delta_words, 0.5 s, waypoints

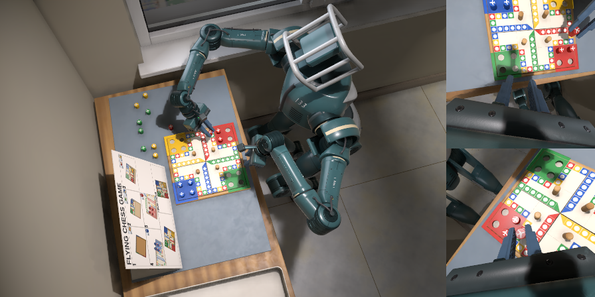R -86 1488 721, 50 82 -27, -49 1 -87, 19. L 65 1422 572, -37 93 6, 12 -2 99, 29. Base. Camera 1576, -2 92 40, 100 2 0

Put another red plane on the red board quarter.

R right 79 down 23 ccw 33 close 19 L right 0 B500500500
